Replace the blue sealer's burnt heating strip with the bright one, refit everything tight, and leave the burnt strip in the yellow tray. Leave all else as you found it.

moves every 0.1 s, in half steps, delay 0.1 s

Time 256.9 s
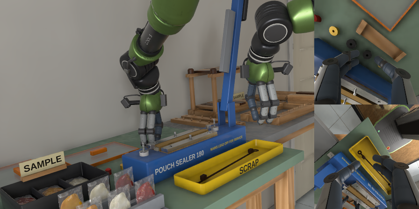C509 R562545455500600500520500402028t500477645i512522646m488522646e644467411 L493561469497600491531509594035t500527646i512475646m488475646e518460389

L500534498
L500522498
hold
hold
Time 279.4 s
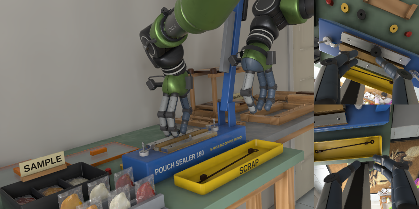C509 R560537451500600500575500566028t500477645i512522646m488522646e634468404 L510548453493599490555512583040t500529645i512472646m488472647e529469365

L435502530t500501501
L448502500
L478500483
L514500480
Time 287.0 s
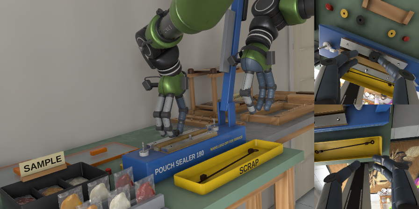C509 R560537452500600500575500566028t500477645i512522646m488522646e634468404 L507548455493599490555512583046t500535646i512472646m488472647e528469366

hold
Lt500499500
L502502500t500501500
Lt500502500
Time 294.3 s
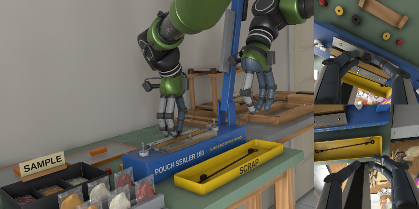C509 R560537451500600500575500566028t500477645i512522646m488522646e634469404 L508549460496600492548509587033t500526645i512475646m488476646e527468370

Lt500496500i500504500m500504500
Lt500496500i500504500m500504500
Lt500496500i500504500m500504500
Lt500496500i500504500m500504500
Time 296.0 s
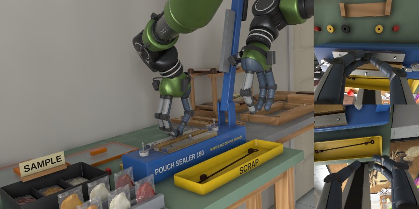C509 R560537452500600500575500566028t500477645i512522646m488522646e634468404 L508550460491599495586511550012t500516643i512487645m488488645e525467375

L500498498502546498500
hold
hold
hold
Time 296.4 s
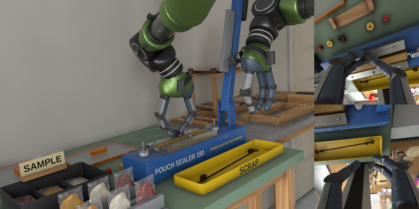C509 R560537452500600500575500566028t500477645i512522646m488522646e634468404 L508550460491600498596509525012t500516643i512486646m488488645e524465379

hold
Lt500481492i500516494m500514494
Lt500501500i500501500m500501500
Lt500501500i500499500m500499500
Lt500502500i500498500m500497500
Lt500502499i500497499m500496499
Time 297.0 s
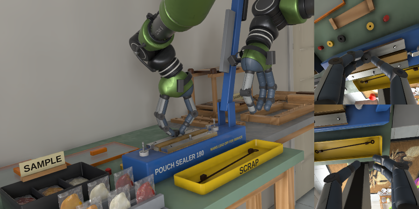C509 R560537451500600500575500566028t500477645i512522646m488522646e634468404 L508549459491600498597509524016t500519644i512484646m488487646e523465379

Lt500506500i500492500m500490500
Lt500509501i500492500m500489500
Lt500507502m500490501
Lt500502501m500496500
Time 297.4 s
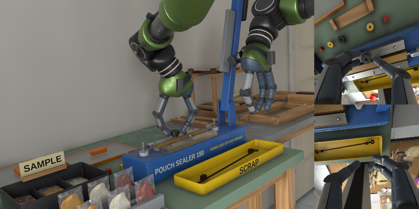C509 R560537452500600500575500566028t500477645i512522646m488522646e634469404 L508549460491600498597509524028t500524644i512479646m488479646e523465379

Lm500499500
Lm500501500
hold
L500502498500476500500
L500502498498432500500
L500502498498388500500t500500501
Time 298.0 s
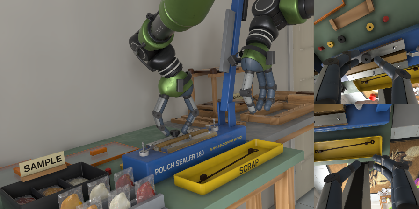C509 R560537452500600500575500566028t500477645i512522646m488522646e634468404 L508549460491600498596509525034t500526645i512476646m488475646e523465379

L500502500500360500500t500501501
L500502500502372500500
L502504502504414500500
L502504502502456500500
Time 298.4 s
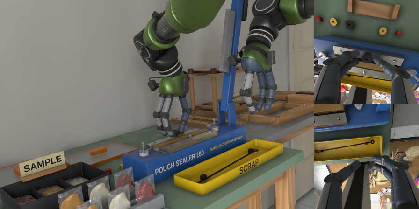C509 R560537451500600500575500566028t500477645i512522646m488522646e634468404 L508549459494599492564510577033t500526646i512476646m488475646e526467372

hold
hold
hold
Lt500502500
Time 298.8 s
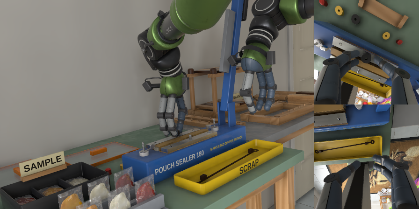C509 R560537452500600500575500566028t500477645i512522646m488522646e634469404 L508549460496600492548509587033t500525646i512476646m488475646e527468370

hold
Lt500495500i500504500m500504500
Lt500495500
Li500504500m500504500
Lt500495500i500504500m500504500
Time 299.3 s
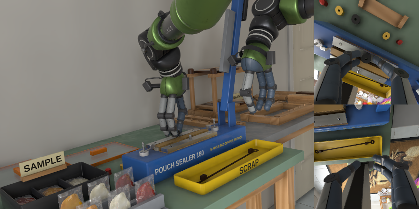C509 R560537451500600500575500566028t500477645i512522646m488522646e634469404 L508549460496600492548509587027t500522645i512478646m488478646e527468370

Lt500495500i500504500m500504500
Lt500495500i500504500m500504500
Lt500498500i500504500m500504500
Lt500501500i500504500m500504500
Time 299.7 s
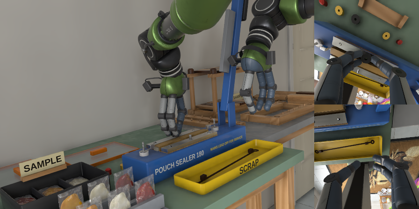C509 R560537452500600500575500566028t500477645i512522646m488522646e634469404 L508549460496600492548510587019t500518646i512483646m488482646e527468370

Li500504500m500504500
Lt500492497i500505498m500504498
Lt500476489i500515493m500515493
Lt500464478i500525487m500525487
L500502498500524500500t500462475i500528485m500527486
L500500496500568500500t500464476
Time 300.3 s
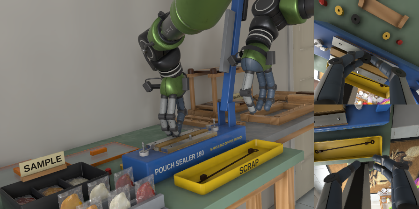C509 R560537452500600500575500566028t500477645i512522646m488522646e634469404 L508550460496600491548510587013t500516644i512486646m488486645e527468370

L499500494500612500500t500465478
L499500494500642500500i500529485
L499500494502630498500
L500498496502590498500
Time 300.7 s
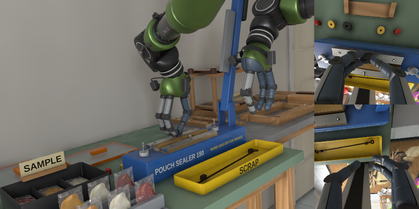C509 R560537452500600500575500566028t500477645i512522646m488522646e634468404 L508550460491599494580511559012t500515644i512486646m488487645e525467375

hold
Li500534482m500517491
L495500505500508500500i500535481m500514493
hold
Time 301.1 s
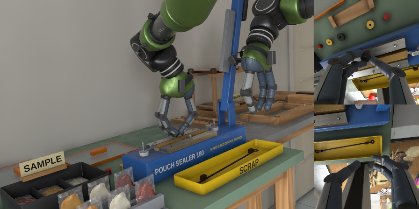C509 R560537451500600500575500566028t500477645i512522646m488522646e634469404 L509550459491600498596510525008t500514643i512483646m488495642e524465379

hold
Lm500512494
Lt500482491i500519492m500506497
Lt500501500i500501500m500501500
Lt500502500i500499500m500499500
Lt500502500i500498500m500497500
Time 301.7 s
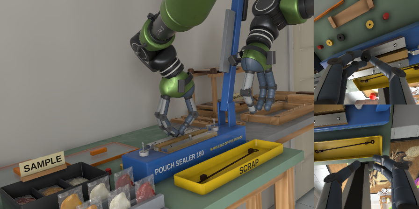C509 R560537451500600500575500566028t500477645i512522646m488522646e634469404 L509550459491600497597510524010t500515643i512482647m488495643e524465379

L497500506t500502500i500496500m500496500
Lt500507501i500493500m500486502
Lt500511502i500495500m500481504
Lt500513502m500478504
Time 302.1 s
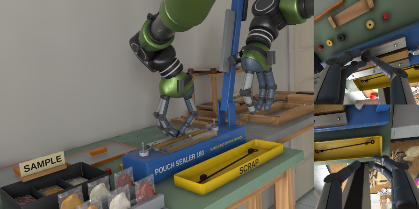C509 R560537451500600500575500566028t500477645i512522646m488522646e634469404 L509550459491600497597510524016t500518643i512478647m488492642e523465379

Lm500484503
Lt500506501m500495501
L502502498t500505501m500502500
hold
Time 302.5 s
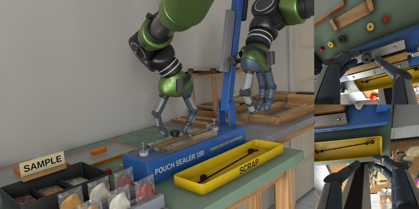C509 R560537452500600500575500566028t500477645i512522646m488522646e634469404 L508549460491600498597510523037t500527645i512475647m488471647e523465380

L502490498
L502470498
L492458497500488500500t500504501
L474456499500466500500t500498501
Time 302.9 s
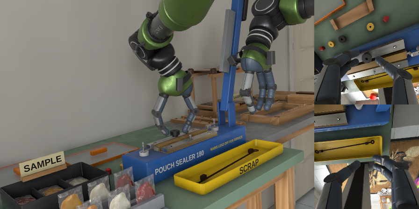C509 R560537452500600500575500566028t500477645i512522646m488522646e634468404 L508548460491600498597510523038t500530645i512475647m488475646e523465379

L452468500500442500500t500496500
L436486502500422500500t500495500
L426498503500412500500
L420504504500406500500
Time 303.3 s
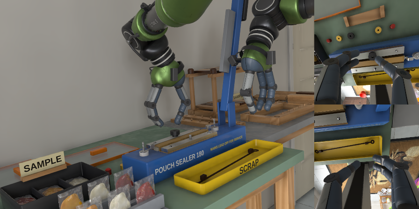C509 R560537451500600500575500566028t500477645i512522646m488522646e634468404 L502542460492600495588510546036t500528646i512475647m488475646e523466376

L420510504502404500500
L420516504502402502500
L432538502502416502500
L452570502500442502500
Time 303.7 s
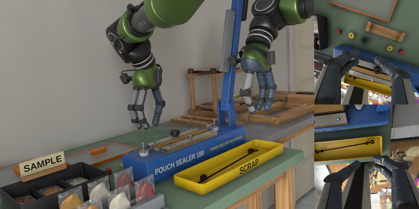C509 R560537452500600500575500566028t500477645i512522646m488522646e634469404 L490543460495600492555509583035t500526646i512475647m488475646e521466375

L474590499500468502500
L490594499
L496574499
hold
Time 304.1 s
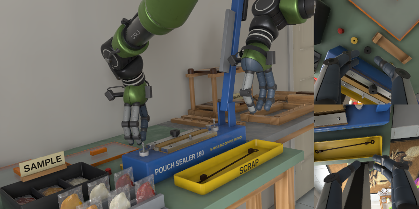C509 R560537451500600500575500566028t500477645i512522646m488522646e634468404 L484555461497600491532510594034t500526646i512475647m488475646e517464379

L502522498
hold
hold
hold
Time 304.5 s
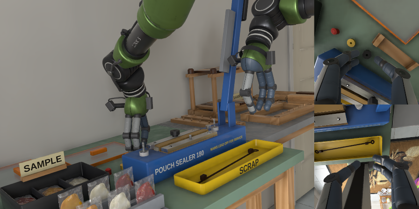C509 R560537451500600500575500566028t500477645i512522646m488522646e634468404 L484560460497600491531510594034t500526646i512475647m488475646e516463382

hold
hold
hold
L500502500
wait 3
L500518498
